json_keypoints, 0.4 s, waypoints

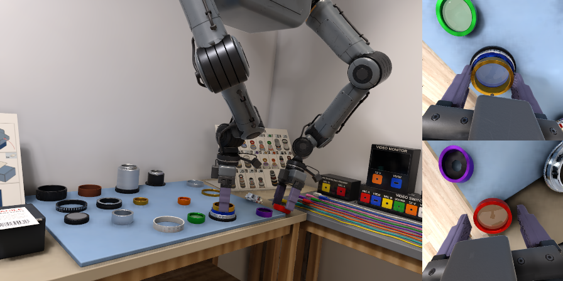R 20 -297 31, 0 36 -93, 89 -42 -17, 77. L 67 -53 52, 0 0 -100, 71 -70 0, 65. Base. Camera -604 655 334, 73 -68 -10, -68 -73 9
{"right": {"points": [20.8, -340.4, 143.1, -22.8, -276.3, 39.4, 63.8, -316.9, 23.3]}, "left": {"points": [67.1, -52.8, 172.4, 96.7, -82.9, 52.4, 36.3, -22.9, 52.5]}, "base": [0.0, 0.0, 0.000]}

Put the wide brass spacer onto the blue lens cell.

{"right": {"points": [20.1, -339.2, 138.2, -23.4, -275.2, 34.4, 63.2, -315.9, 18.4]}, "left": {"points": [67.2, -53.0, 171.9, 101.5, -87.9, 51.8, 31.9, -18.7, 51.9]}}
